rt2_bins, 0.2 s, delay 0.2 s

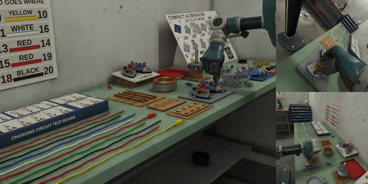R 466 -340 59, 0 1 -100, -26 96 0, 9, tips 15 30 125, 15 64 125, 6 43 74, -10 40 66, -21 39 60. Base. Camera -178 815 368, 66 -71 -27, -74 -67 -4

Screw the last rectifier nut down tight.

0 127 128 127 128 128 135 255 128 129 129 128 128 128 128 128 128 128 128 128 128 128 128 128 128 128
